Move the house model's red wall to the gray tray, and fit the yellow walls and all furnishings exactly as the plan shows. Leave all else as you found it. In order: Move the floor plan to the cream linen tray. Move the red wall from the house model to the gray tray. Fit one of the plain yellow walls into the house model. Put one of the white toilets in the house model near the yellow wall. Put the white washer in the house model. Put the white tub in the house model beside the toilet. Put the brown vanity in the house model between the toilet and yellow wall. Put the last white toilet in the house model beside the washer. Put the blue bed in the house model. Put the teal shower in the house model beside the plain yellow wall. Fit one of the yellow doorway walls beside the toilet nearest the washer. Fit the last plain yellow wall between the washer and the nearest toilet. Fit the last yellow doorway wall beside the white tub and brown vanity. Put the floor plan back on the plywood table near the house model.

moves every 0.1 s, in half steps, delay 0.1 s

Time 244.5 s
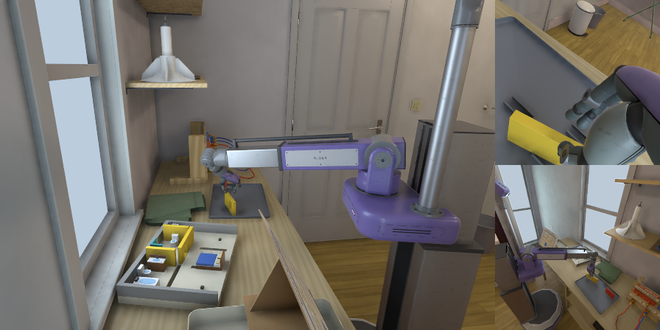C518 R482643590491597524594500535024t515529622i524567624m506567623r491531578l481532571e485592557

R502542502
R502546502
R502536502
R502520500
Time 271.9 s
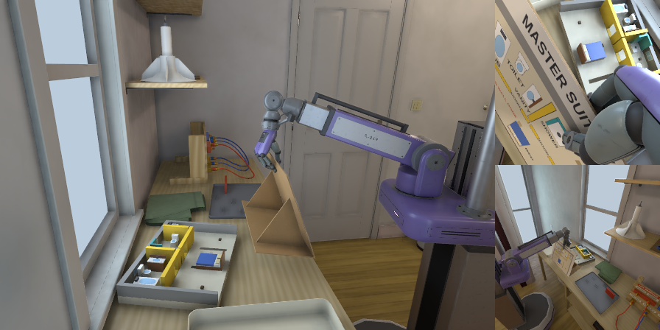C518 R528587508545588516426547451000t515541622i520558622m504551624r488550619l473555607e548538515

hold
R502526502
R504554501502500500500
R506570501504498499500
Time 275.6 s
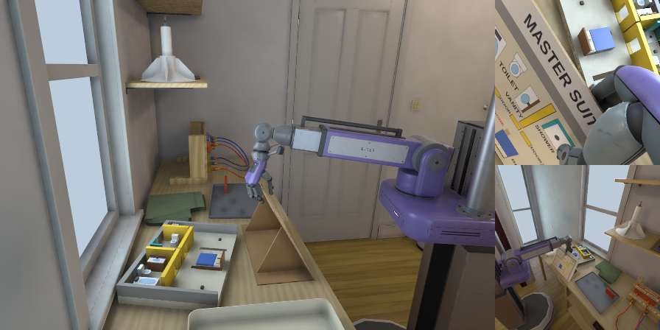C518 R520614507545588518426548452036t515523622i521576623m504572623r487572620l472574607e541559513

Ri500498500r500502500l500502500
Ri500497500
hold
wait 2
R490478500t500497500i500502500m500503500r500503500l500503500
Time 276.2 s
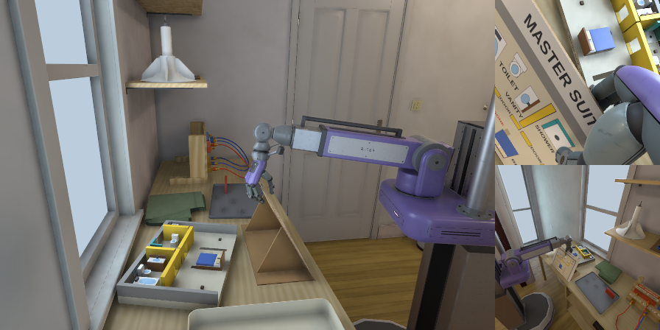C518 R520614507545588518426548452035t515522622i521573623m504572623r487573620l472575608e541559513

R477456498t500494500i500506500m500507500r500507500l500506499
R465436496t500490500i500509500m500510500r500510500l500509498
R459424495t500489500i500511500m500511500r500511500l500509498
R457418495t500490500i500509500m500509500r500509500l500508498
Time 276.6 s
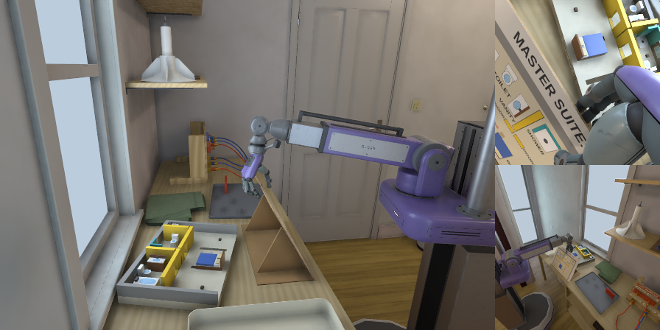C518 R513602506545588518426548452053t515514622i521582623m504582623r487582620l472583606e534550512

R459416495
R469414497l500503499
R484414499i500501500
R500426500
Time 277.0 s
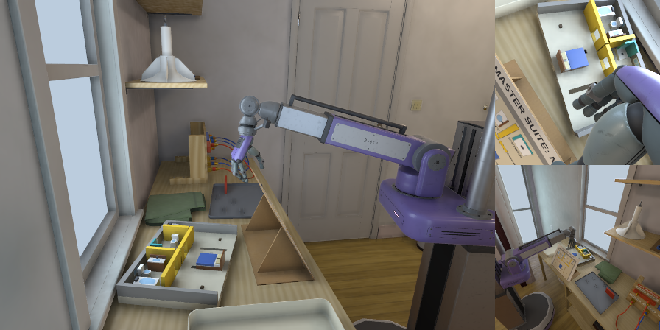C518 R507587505545588518426547452065t515508622i521587623m504587623r487588620l472588605e527534511

R511444502
R511468502
R507488503
hold
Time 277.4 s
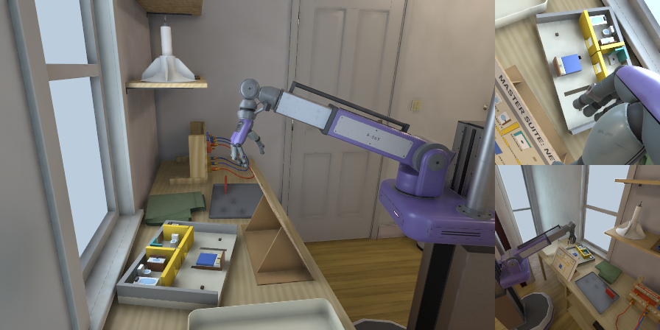C518 R508577505545588518426547452065t515508622i521587623m504587623r487588620l472589604e528528511

hold
hold
hold
hold
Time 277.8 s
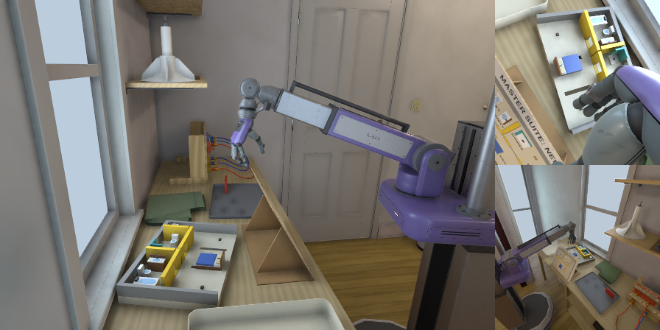C518 R508577505545588518427548452065t515508622i521587623m504587623r487588620l472589604e528528511

hold
hold
hold
hold
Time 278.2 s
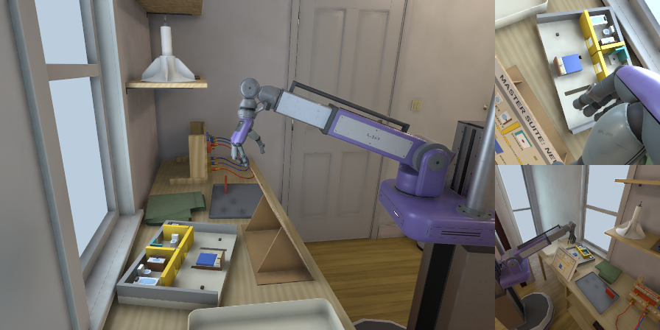C518 R508577505545588518427548452065t515508622i521587623m504587623r487588620l472589604e528528511

done
